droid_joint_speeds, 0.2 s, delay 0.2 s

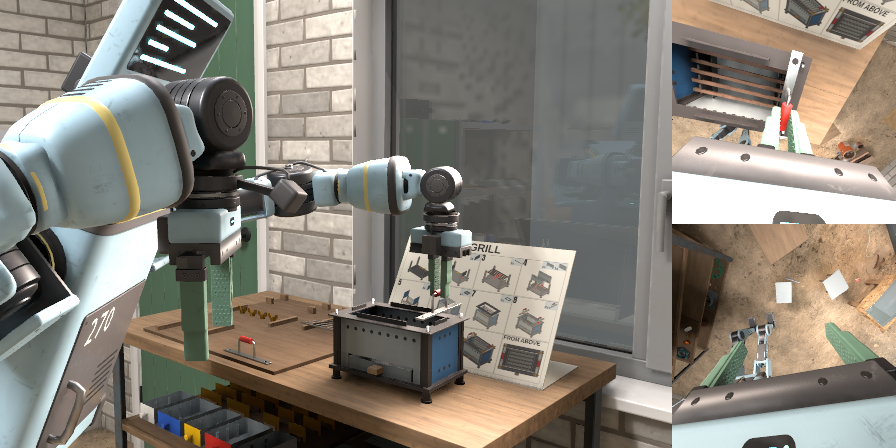R joints 148 75 -94 127 -64 108 -124, 330 -340 305, 1 0 -100, 0 -100 0, 110. L joints 124 33 -100 55 99 -93 -106, 639 327 204, 0 1 -100, 80 -60 -1, 12. Torso joints 445. Base. Camera 471 -987 482, -3 99 -11, 100 3 0

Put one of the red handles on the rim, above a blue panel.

[0.01, 0.00, 0.00, 0.01, 0.01, 0.00, 0.01, 0.00, -0.06, -0.11, 0.02, -0.14, -0.02, 0.03, -0.03, 1.00, 0.000, 0.000, 0.000, 0.00]
